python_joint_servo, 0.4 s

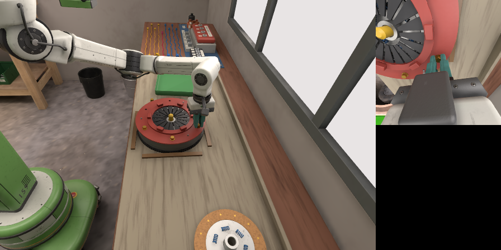R joints -55 59 73 88 -57 -103 -129, 828 78 116, 0 0 -100, 96 26 0, 13. Torso joints 547. Base. Camera 750 -564 696, 4 73 -68, 100 0 6
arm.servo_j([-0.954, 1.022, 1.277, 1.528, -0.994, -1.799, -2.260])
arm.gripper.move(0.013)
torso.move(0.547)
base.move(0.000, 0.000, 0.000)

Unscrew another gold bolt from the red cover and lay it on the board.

arm.servo_j([-0.940, 0.972, 1.208, 1.533, -0.933, -1.848, -2.724])
arm.gripper.move(0.028)
